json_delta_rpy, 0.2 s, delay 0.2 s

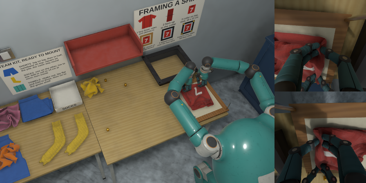R 590 -75 47, 0 1 -100, -100 -2 0, 4, tips 0 -11 143, 12 11 145, -12 10 145. L 596 48 44, -1 0 -100, 100 0 -1, 2, tips 0 9 143, 12 -9 145, -12 -10 145. Base. Camera -243 817 1491, 53 -25 -81, -41 -91 1

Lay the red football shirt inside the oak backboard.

{"right": {"position": {"x": 0.0, "y": -0.9, "z": 0.0}, "grip": 0.23, "thumb": {"thumb_x": 0.0, "thumb_y": -1.3, "thumb_z": 0.4}, "index": {"index_x": 0.0, "index_y": 2.0, "index_z": 0.3}, "middle": {"middle_x": 0.0, "middle_y": 1.9, "middle_z": 0.2}}, "left": {"position": {"x": 0.3, "y": -0.2, "z": 0.3}, "rotation": {"roll": -0.2, "pitch": -0.1, "yaw": 0.2}, "grip": 0.24, "thumb": {"thumb_x": 0.0, "thumb_y": 1.8, "thumb_z": -0.1}, "index": {"index_x": 0.0, "index_y": -2.9, "index_z": 0.3}, "middle": {"middle_x": 0.0, "middle_y": -2.1, "middle_z": 0.2}}}
